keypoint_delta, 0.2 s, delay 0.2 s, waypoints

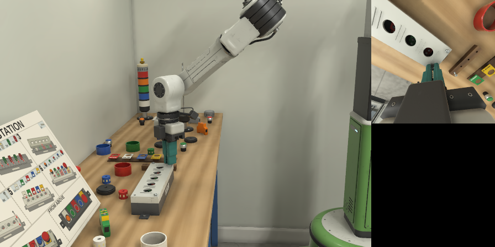R -59 394 1163, 0 100 0, -63 0 78, 8. Base. Camera 459, -1 23 97, 100 3 0

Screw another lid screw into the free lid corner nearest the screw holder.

R500499500479501501521501498 B500501500
